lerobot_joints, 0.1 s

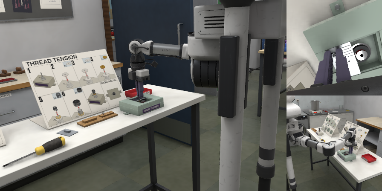R joints 74 87 -83 100 -92 97 131, 711 -216 909, 0 0 -100, -96 28 0, 8. Torso joints 621. Camera -114 725 1259, 63 -73 -28, -77 -63 -7
{"j1.pos": 74.1, "j2.pos": 87.1, "j3.pos": -82.9, "j4.pos": 99.6, "j5.pos": -92.0, "j6.pos": 97.4, "j7.pos": 131.3, "grip.pos": 7, "t1.pos": 620.7}

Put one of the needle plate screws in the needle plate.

{"j1.pos": 74.1, "j2.pos": 87.1, "j3.pos": -82.9, "j4.pos": 99.7, "j5.pos": -92.0, "j6.pos": 97.5, "j7.pos": 160.8, "grip.pos": 21, "t1.pos": 620.8}
